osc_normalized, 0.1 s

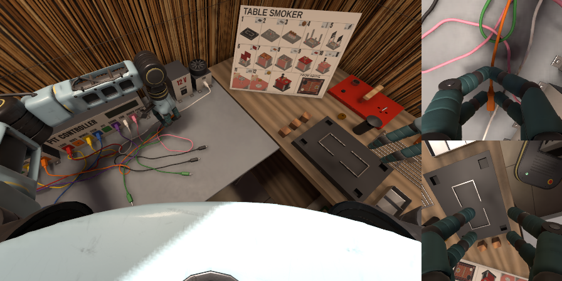R 260 -422 214, 0 0 -100, -30 96 0, 40, tips 18 -28 131, 19 28 131, -19 28 131, -19 -29 131. L 453 163 49, -4 3 -100, 59 81 0, 0, tips 19 1 130, 19 -7 132, -19 -11 130, -19 9 129. Base. Head 0 63. Camera 115 -1 543, 45 0 -89, 0 -100 0

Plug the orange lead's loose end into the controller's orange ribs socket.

[0.000, 0.000, 0.000, 0.000, 0.000, 0.000, 0.28, 0.000, 0.000, 0.000, 0.000, 0.000, 0.000, 0.000, 0.000, 0.000, 0.000, 0.000, 0.000, 0.002, 0.000, 0.023, -0.012, -0.018, 0.000, 1.00, 0.000, 0.000, 0.000, 0.000, 0.000, 0.000, 0.000, 0.000, 0.000, 0.000, 0.000, 0.000, 0.000, 0.000, 0.000, 0.000, 0.000]
